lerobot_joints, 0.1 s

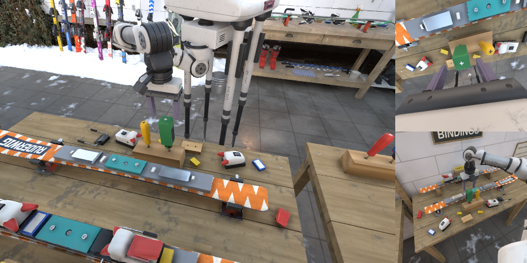R joints 31 116 -75 96 -62 101 49, 675 185 250, 0 0 -100, 38 -93 0, 68. Torso joints 603. Base. Camera 1003 531 604, -61 -41 -67, -58 82 3
{"j1.pos": 31.3, "j2.pos": 115.9, "j3.pos": -74.8, "j4.pos": 95.9, "j5.pos": -62.1, "j6.pos": 100.8, "j7.pos": 48.8, "grip.pos": 62, "t1.pos": 603.1, "forward.pos": 0.0, "left.pos": 0.0, "turn_left.pos": 0.0}

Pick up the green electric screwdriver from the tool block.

{"j1.pos": 31.4, "j2.pos": 115.7, "j3.pos": -74.8, "j4.pos": 96.4, "j5.pos": -62.3, "j6.pos": 100.4, "j7.pos": 48.8, "grip.pos": 62, "t1.pos": 603.2, "forward.pos": 0.0, "left.pos": -0.1, "turn_left.pos": 0.0}
